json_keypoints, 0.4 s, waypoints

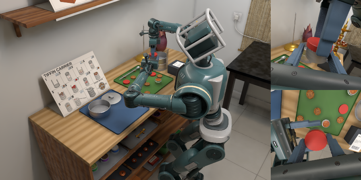R 369 -302 278, 0 0 -100, 13 -99 0, 53. L 372 -307 248, 3 -100 1, -100 -3 1, 58. Base. Camera -2 1194 1050, 26 -78 -57, -95 -30 -3
{"right": {"points": [368.9, -302.3, 398.4, 364.4, -266.2, 278.4, 373.6, -338.4, 278.5]}, "left": {"points": [368.2, -187.5, 247.0, 332.7, -308.5, 248.7, 410.5, -306.4, 247.6]}, "base": [0.0, 0.0, 0.000]}

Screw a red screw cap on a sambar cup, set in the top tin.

{"right": {"points": [368.9, -302.3, 399.5, 365.1, -271.0, 279.4, 373.1, -333.6, 279.5]}, "left": {"points": [366.1, -187.4, 247.3, 330.4, -308.4, 249.0, 408.3, -306.3, 248.1]}}
